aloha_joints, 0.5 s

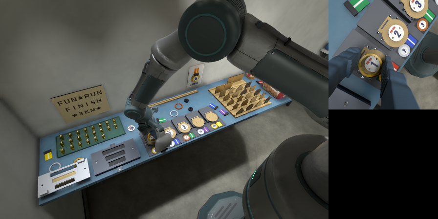R joints -22 63 89 -22 41 -54, 562 154 52, -8 -29 -95, -99 -6 10, 44. Torso joints 211. Base. Camera 194 441 733, 51 -46 -73, -67 -74 0
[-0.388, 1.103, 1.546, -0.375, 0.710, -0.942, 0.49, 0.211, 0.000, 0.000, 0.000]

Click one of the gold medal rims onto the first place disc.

[-0.392, 1.115, 1.544, -0.362, 0.707, -0.919, 0.42, 0.211, 0.000, 0.000, 0.000]
